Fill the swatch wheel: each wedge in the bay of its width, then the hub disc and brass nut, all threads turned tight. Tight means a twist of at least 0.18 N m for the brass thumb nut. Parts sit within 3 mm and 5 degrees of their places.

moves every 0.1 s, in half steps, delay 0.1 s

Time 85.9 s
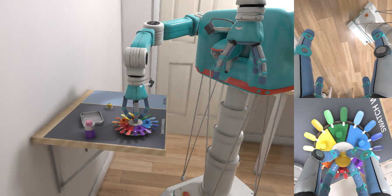C522 R492581407499600500510500401021t500483623i517500623m500518622r482500623e509513476 L562529374499600500459500591126t500573623i573500623m500427623r427500623e608490320

Rt500513494i484501492m502484492r518501491
R500496500500496500500t500504498i494500498m501494498r506500498
Rt500499500i501500500m500501500r499500500
R500496500500496500500t500498500i502500500m500502500r498500500
R501496502500486500500t500497500i503500500m500503500r497500500
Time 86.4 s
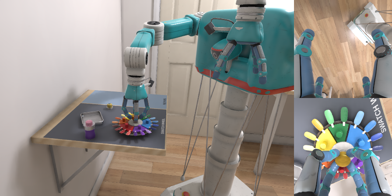C522 R492581407499600501512501401023t500481623i518500623m500519623r481500624e509512476 L562529374499600500459500591126t500573623i573500623m500427623r427500623e608490320

R503498501500446500500t500496500i503500500m500504500r496500500
R503498501500406500500t500496500i504500500m500505501r495500500
R503498501500386500500t500497500i504500500m500503501
R501496502500382500500
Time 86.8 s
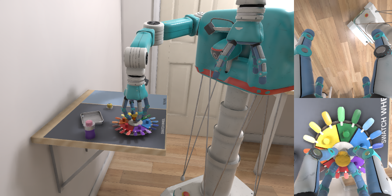C522 R492581407499600501548501413032t500477623i522500623m500522623r477500624e509512476 L562529374499600500459500591126t500573623i573500623m500427623r427500623e608490320

R500496500500382500500t500499500m500501500
R500498500500382500500
R503498501500382500500
R503498501500382500500
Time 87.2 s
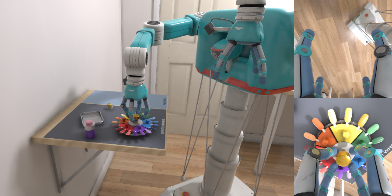C522 R492581407499600500598501482035t500476623i525500623m500524623r475500624e509512476 L562529374499600500459500591126t500573623i573500623m500427623r427500623e608490320

R501496502500382500500
R501496502500382500500
R501496502500382500500
R503498501500382500500
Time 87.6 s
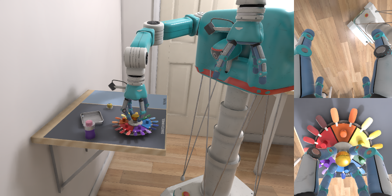C522 R492581407499600500576501565036t500475623i525500623m500525623r475500624e509512476 L562529374499600500459500591126t500573623i573500623m500427623r427500623e608490320

R502498499500382500500
R502498499500382500500
R501496502500382500500
R501496502500382500500
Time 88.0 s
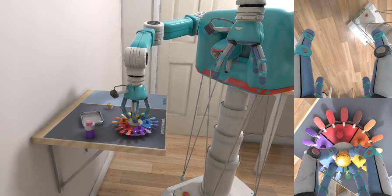C522 R492581407499600500498500600036t500475623i525500623m500525623r475500624e509512476 L562529374499600500459500591126t500573623i573500623m500427623r427500623e608490320

R501496502500380500500
R503498501502380499500
R500498500500382500500
R502496499500382500500
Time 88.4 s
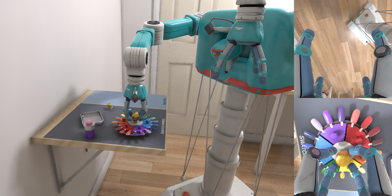C522 R492581407499600501420499561036t500475623i525500623m500525623r475500624e509512476 L562529374499600500459500591126t500573623i573500623m500427623r427500623e608490320

R501496502500382500500
R503498501500382500500
R501498502500382500500
R501498502502382499500
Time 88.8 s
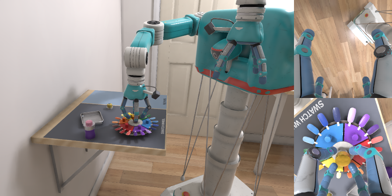C522 R492581407498600500403499477036t500475623i525500623m500525623r475500624e509512476 L562529374499600500459500591126t500573623i573500623m500427623r427500623e608490320

R501496502502382499500
R502496499499390498500
R502496499500432500500
R501498502500476500500
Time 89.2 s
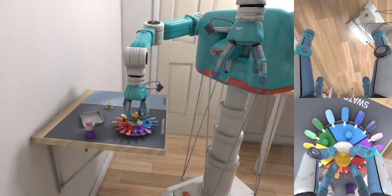C522 R492581407499600500455500411036t500475623i525500623m500525623r475500624e509512476 L562529374499600500459500591126t500573623i573500623m500427623r427500623e608490320

hold
R501498502500500500500
Rt500505500i496500500m500496500r505500500
R503496501500502500500i495500500m500495500r506500500
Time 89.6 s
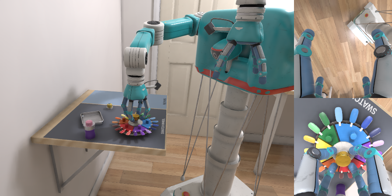C522 R492581407499600501465500406035t500475623i525500623m500525623r475500624e509512476 L562529374499600500459500591126t500573623i573500623m500427623r427500623e608490320

R503496501500504500500t500506500i495500500m500495500r506500500
R500496500500504500500t500506500i495500500m500495500r506500500
R500498500500512500500t500505500i495500500m500495500r506500500
R502498499500552500500t500501500i497500500m500497500
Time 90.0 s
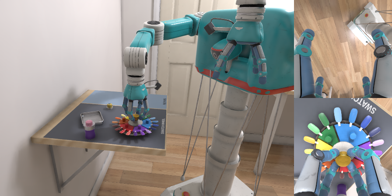C522 R492581407499600501462500408025t500481624i520500624m500520624r481500624e509512476 L562529374499600500459500591126t500573623i573500623m500427623r427500623e608490320

R503498501499594503500t500507496i491500496m500491496r510500495
R503498501501614502500t500513493i483500491m500483491r518500490
R502498499500618500500t500515492i480500489m500480489r521500488
R502496499500618500500t500512494i484500492m500484492r517500491
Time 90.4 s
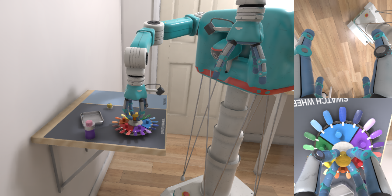C522 R492581407499600501412500453022t500483623i518500623m500518623r482500624e509512476 L562529374499600500459500591126t500573623i573500623m500427623r427500623e608490320

R501496502498618501500m500484492
R500496500498618501500t500513494i483500491m500483491r519500490
R500496500500618500500
R501496502501620502500t500513493m500482490r519500489e501508502
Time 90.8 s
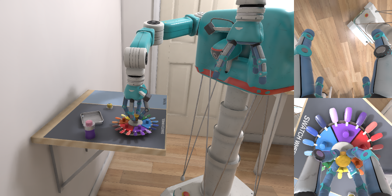C522 R492581407499600500408499539022t500483623i518500623m500518623r482500624e509512476 L562529374499600500459500591126t500573623i573500623m500427623r427500623e608490320

R501496502501620502500t500514492i481500489m500481489r521500488
R501496502500618500500t500515492m500480489
R501496502500618500500i480500489
R501496502501618502500r521500488
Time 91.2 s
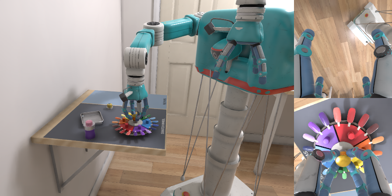C522 R492581407499600500472499596021t500483623i518500623m500518623r483500623e509513476 L562529374499600500459500591126t500573623i573500623m500427623r427500623e608490320

R501496502501618502500m500479488r522500487
R501496502501618502500t500516492i479500488
R501496502500618500500r523500487
R501496502500618500500
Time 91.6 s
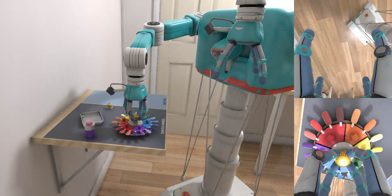C522 R492581407499600501557500582021t500483623i518500623m500518623r483500623e509513476 L562529374499600500459500591126t500573623i573500623m500427623r427500623e608490320

R501496502501620502500
R503496501501618502500
R503496501501618502500
R503496501500618500500
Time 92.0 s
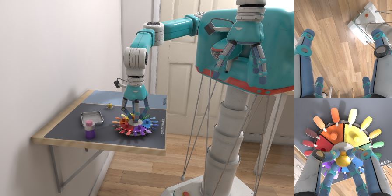C522 R492581407499600501600501508021t500483623i518500623m500518623r483500623e509513476 L562529374499600500459500591126t500573623i573500623m500427623r427500623e608490320

R503496501500618500500
R503496501500618500500
R503496501500618500500
R503496501500620500500
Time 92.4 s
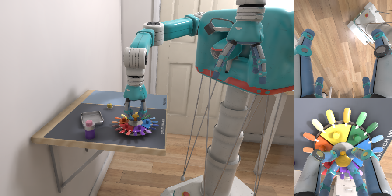C522 R492581407499600501569501428021t500483623i518500623m500518623r483500623e509513476 L562529374499600500459500591126t500573623i573500623m500427623r427500623e608490320

R503496501501612502500
R503496501501568502500
R503496501500524500500
hold
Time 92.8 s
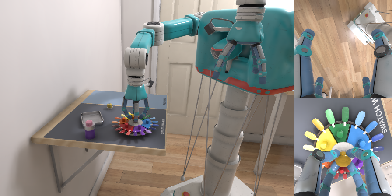C522 R492581407499600501512501401021t500483623i518500623m500518623r483500623e509513476 L562529374499600500459500591126t500573623i573500623m500427623r427500623e608490320

hold
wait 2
R502496499500498500500t500508496i489500495m500489495r512500494
R502496499500496500500t500499500i499500500m500499500r501500500
R502496499500496500500t500499500i501500500m500501500r499500500
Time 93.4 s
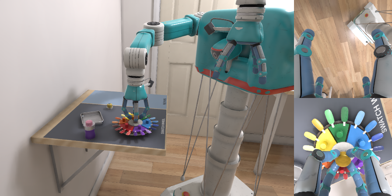C522 R492581407499600501513501401022t500482623i518500623m500518623r482500623e509513476 L562529374499600500459500591126t500573623i573500623m500427623r427500623e608490320

R502496499500488500500t500498500i503500500m500503500r498500500
R503496501500448500500t500497500i503500500m500504500r497500500
R503496501498406501500t500495500i505500500m500506500r494500500
R501498502500386500500t500495499m500504500r494500499
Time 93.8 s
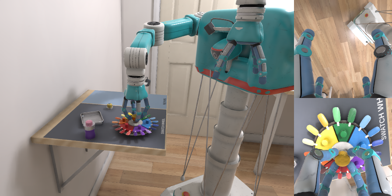C522 R492581407499600501539501408029t500479624i521500623m500521623r479500624e509513476 L562529374499600500459500591126t500573623i573500623m500427623r427500623e608490320

R501498502500382500500t500497500r496500499
R502498499500382500500t500499500
R500496500500384500500r501500500
R501496502500382500500r501500500
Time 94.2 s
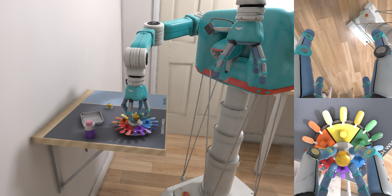C522 R492581407499600501596501472036t500475623i524500623m500524623r475500623e509513476 L562529374499600500459500591126t500573623i573500623m500427623r427500623e608490320

R501496502500382500500
R503498501500382500500
R503498501500382500500
R503498501500382500500
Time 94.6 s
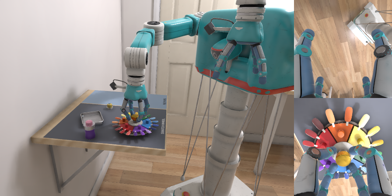C522 R492581407499600500583501556036t500475623i525500623m500524623r475500623e509513476 L562529374499600500459500591126t500573623i573500623m500427623r427500623e608490320

R501496502500382500500
R500496500500382500500
R500496500500382500500
R503498501502382499500
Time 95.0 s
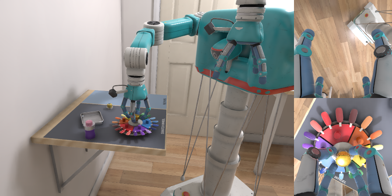C522 R492581407498600500508500600036t500475623i525500623m500524623r475500623e509512476 L562529374499600500459500591126t500573623i573500623m500427623r427500623e608490320

R503498501502382499500
R503496501499384498500
R500496500499384498500
R501498502500382500500
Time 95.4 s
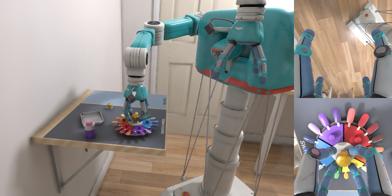C522 R492581407499600500429499570036t500475623i525500623m500524623r475500623e509512476 L562529374499600500459500591126t500573623i573500623m500427623r427500623e608490320

R503498501500382500500
R500496500500382500500
R500496500499382498500
R503496501500382500500
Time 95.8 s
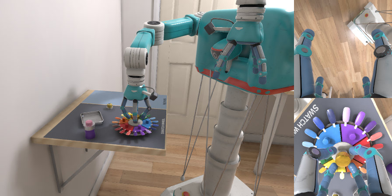C522 R492581407499600501401499489036t500475623i525500623m500524623r475500623e509512476 L562529374499600500459500591126t500573623i573500623m500427623r427500623e608490320

R501498502500382500500
R501498502500382500500
R503498501500390500500
R503496501500432500500
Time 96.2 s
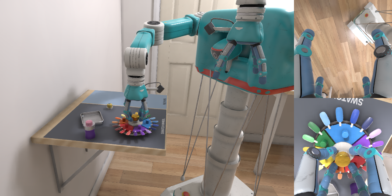C522 R492581407499600500445500416036t500475623i525500623m500524623r475500623e509512476 L562529374499600500459500591126t500573623i573500623m500427623r427500623e608490320

R501496502500476500500
hold
hold
R502498499500502500500t500505500i495500500m500496500r504500500
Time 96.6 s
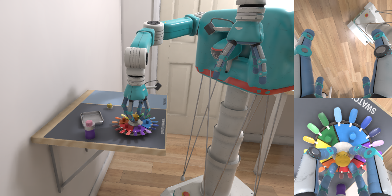C522 R492581407499600500464500407036t500475623i525500623m500524623r475500623e509512476 L562529374499600500459500591126t500573623i573500623m500427623r427500623e608490320

R502498499500504500500m500495500r505500500
R503496501500506500500t500506500i495500500m500495500
R501496502500512500500t500506500i494500500m500495500r505500500
R501496502500552500500t500506500i494500500m500495500r505500500
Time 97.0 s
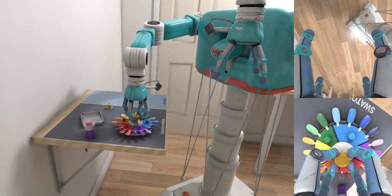C522 R492581407499600500460500408026t500480624i520500623m500520623r479500623e509512476 L562529374499600500459500591126t500573623i573500623m500427623r427500623e608490320

R502498499500594500500t500500499i494500500m500495500r505500500
R502498499500612500500t500507497i491500496m500491496r508500496
R503498501500616500500t500513493i484500491m500483491r517500491
R503498501501618502500t500518491i477500486m500477486r524500486
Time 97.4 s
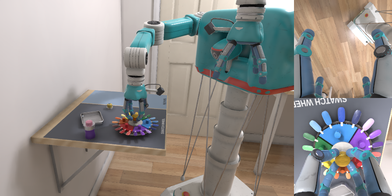C522 R492581407499600500411499454023t500482624i517500624m500518624r481500624e509512476 L562529374499600500459500591126t500573623i573500623m500427623r427500623e608490320

R503498501501620502500r523500487
R503496501500618500500i479500487
R503496501500618500500
R503496501500618500500
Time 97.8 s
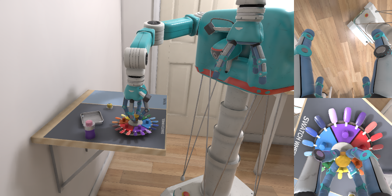C522 R492581407499600501408499540021t500483623i517500623m500518623r482500623e509512476 L562529374499600500459500591126t500573623i573500623m500427623r427500623e608490320

R503496501498618501500e497506504
R503496501499618503500
R503496501500618500500
R503496501500618500500
